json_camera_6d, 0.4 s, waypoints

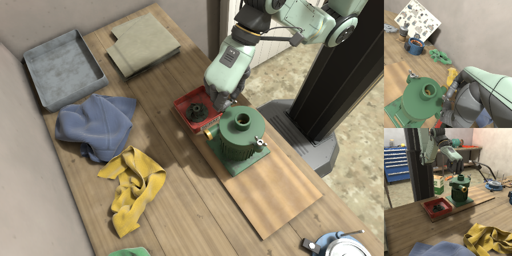R 95 -69 646, 8 47 88, -69 66 -30, 3, tips 22 38 130, 25 67 131, 8 52 82, -14 50 73. Camera 756, -8 -47 -88
{"arm": {"position": [0.095, -0.069, 0.646], "rotation": [0.723, 0.577, -0.380, -0.686, 0.665, -0.296], "gripper": 0.003, "thumb": [0.022, 0.038, 0.130], "index": [0.025, 0.067, 0.131], "middle": [0.008, 0.052, 0.082], "ring": [-0.014, 0.050, 0.073]}}

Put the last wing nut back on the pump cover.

{"arm": {"position": [0.089, -0.082, 0.664], "rotation": [0.737, 0.564, -0.372, -0.670, 0.681, -0.296], "gripper": 0.000, "thumb": [0.023, 0.041, 0.128], "index": [0.025, 0.063, 0.129], "middle": [0.008, 0.052, 0.083], "ring": [-0.013, 0.049, 0.074]}}
